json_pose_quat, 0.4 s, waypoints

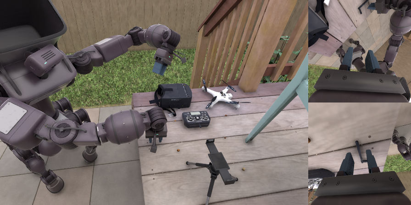R 838 171 796, -13 16 -98, -75 -66 -1, 35. L 705 374 1020, -1 -58 -81, 0 -81 58, 35. Camera 1159 -308 1483, -44 64 -63, 81 59 2
{"right": {"position": [0.838, 0.171, 0.796], "rotation": [0.048, -0.905, 0.411, 0.094], "gripper": 0.035}, "left": {"position": [0.705, 0.374, 1.020], "rotation": [0.304, 0.953, -0.003, -0.002], "gripper": 0.035}}

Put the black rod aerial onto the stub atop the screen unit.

{"right": {"position": [0.841, 0.167, 0.773], "rotation": [0.040, -0.905, 0.412, 0.092]}, "left": {"position": [0.704, 0.373, 1.021]}}
